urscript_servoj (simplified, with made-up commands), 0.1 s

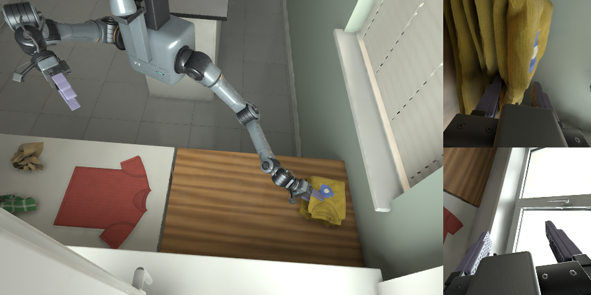R joints 116 8 -58 58 -71 13 -2, 576 121 1416, 33 82 -47, 17 44 88, 93. L joints -15 47 34 61 23 -48 143, 208 974 840, -10 92 -39, -4 39 92, 51. Torso joints 347. Base. Camera 904 759 2093, -49 -21 -84, -46 89 5
right: servoj([2.0285, 0.1394, -1.0088, 1.0126, -1.2364, 0.2302, -0.0273])
right: rq_move(3)
left: servoj([-0.2651, 0.8249, 0.5999, 1.0689, 0.4082, -0.8306, 2.4886])
left: rq_move(117)
set_torso([0.347])
set_base([0.000, 0.000, 0.0000])

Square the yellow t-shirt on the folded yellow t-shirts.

right: servoj([2.0305, 0.1387, -1.0091, 1.0101, -1.2374, 0.2315, -0.0278])
left: servoj([-0.2788, 0.8225, 0.6046, 1.0773, 0.3983, -0.8261, 2.4981])
left: rq_move(165)
